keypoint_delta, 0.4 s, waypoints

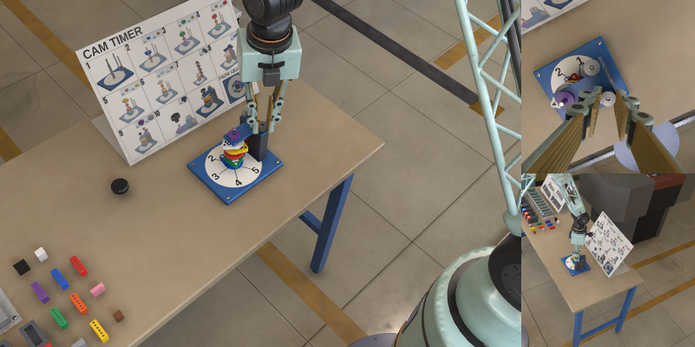R 50 911 823, 0 100 0, 99 0 14, 22. Camera 1860, 4 80 59, 100 -5 0

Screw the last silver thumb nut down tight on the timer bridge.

R500499500511501516489501485
